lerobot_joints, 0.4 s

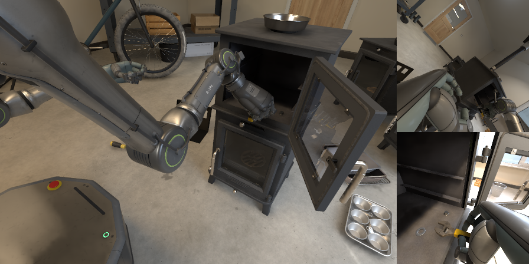R joints 27 7 86 -31 -90 98, 729 -375 518, 44 1 -90, 2 -100 0, 5, tips 21 38 128, 22 68 130, 8 54 75, -12 52 66, -26 50 60. L joints 5 4 96 86 -52 14, 580 72 602, 0 -100 0, -100 0 1, 19, tips 20 -30 128, 20 -82 130, 7 -51 88, -12 -48 78, -26 -47 71. Torso joints 461. Camera 55 -580 921, 66 46 -59, 59 -81 3
{"right_j1.pos": 27.2, "right_j2.pos": 7.2, "right_j3.pos": 85.8, "right_j4.pos": -30.8, "right_j5.pos": -90.5, "right_j6.pos": 97.7, "right_grip.pos": 5, "right_thumb_x.pos": 21.3, "right_thumb_y.pos": 38.1, "right_thumb_z.pos": 127.8, "right_index_x.pos": 21.8, "right_index_y.pos": 68.3, "right_index_z.pos": 129.9, "right_middle_x.pos": 7.8, "right_middle_y.pos": 54.1, "right_middle_z.pos": 74.7, "right_ring_x.pos": -12.3, "right_ring_y.pos": 51.9, "right_ring_z.pos": 66.4, "right_little_x.pos": -26.1, "right_little_y.pos": 49.7, "right_little_z.pos": 60.3, "left_j1.pos": 4.7, "left_j2.pos": 4.3, "left_j3.pos": 96.3, "left_j4.pos": 85.6, "left_j5.pos": -51.9, "left_j6.pos": 13.9, "left_grip.pos": 17, "left_thumb_x.pos": 20.2, "left_thumb_y.pos": -29.6, "left_thumb_z.pos": 128.1, "left_index_x.pos": 20.3, "left_index_y.pos": -82.0, "left_index_z.pos": 129.5, "left_middle_x.pos": 7.5, "left_middle_y.pos": -51.4, "left_middle_z.pos": 88.1, "left_ring_x.pos": -11.8, "left_ring_y.pos": -47.7, "left_ring_z.pos": 78.5, "left_little_x.pos": -25.7, "left_little_y.pos": -46.8, "left_little_z.pos": 70.7, "t1.pos": 461.5}

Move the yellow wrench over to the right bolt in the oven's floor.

{"right_j1.pos": 30.7, "right_j2.pos": 6.1, "right_j3.pos": 79.9, "right_j4.pos": -35.7, "right_j5.pos": -97.4, "right_j6.pos": 109.3, "right_grip.pos": 0, "right_thumb_x.pos": 24.0, "right_thumb_y.pos": 60.9, "right_thumb_z.pos": 115.6, "right_index_x.pos": 26.7, "right_index_y.pos": 46.3, "right_index_z.pos": 114.8, "right_middle_x.pos": 7.8, "right_middle_y.pos": 54.2, "right_middle_z.pos": 74.3, "right_ring_x.pos": -12.5, "right_ring_y.pos": 52.1, "right_ring_z.pos": 66.3, "right_little_x.pos": -25.9, "right_little_y.pos": 50.1, "right_little_z.pos": 60.0, "left_j1.pos": 4.7, "left_j2.pos": 4.3, "left_j3.pos": 96.3, "left_j4.pos": 85.7, "left_j5.pos": -51.9, "left_j6.pos": 13.9, "left_grip.pos": 17, "left_thumb_x.pos": 20.0, "left_thumb_y.pos": -29.6, "left_thumb_z.pos": 128.0, "left_index_x.pos": 19.9, "left_index_y.pos": -81.8, "left_index_z.pos": 129.3, "left_middle_x.pos": 7.5, "left_middle_y.pos": -51.4, "left_middle_z.pos": 87.9, "left_ring_x.pos": -11.9, "left_ring_y.pos": -47.5, "left_ring_z.pos": 77.7, "left_little_x.pos": -25.5, "left_little_y.pos": -46.6, "left_little_z.pos": 69.9, "t1.pos": 461.5}
